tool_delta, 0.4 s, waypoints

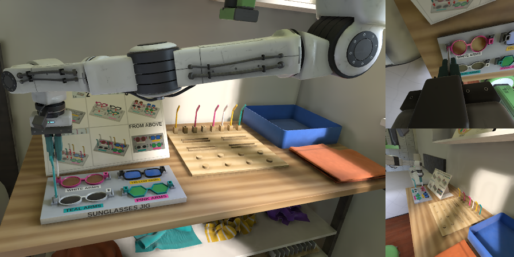R -347 389 686, 0 100 0, 94 0 35, 8. Base. Camera 508, 3 37 93, 100 -9 0

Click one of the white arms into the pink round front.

R499501510501502500492 B500500500
